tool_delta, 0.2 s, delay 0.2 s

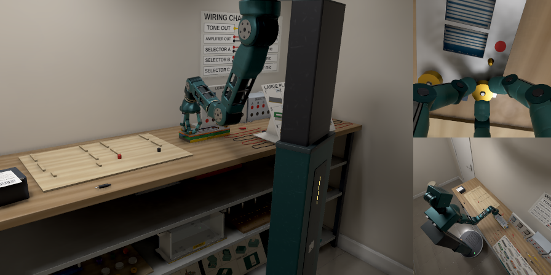R -71 446 1562, 0 100 0, 33 0 -95, 17, tips 0 -17 152, 15 9 152, -15 9 152. Base. Camera 503, 1 29 96, 100 -2 0

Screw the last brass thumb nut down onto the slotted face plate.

R500501500500500551485t500525486i471483478m528484480
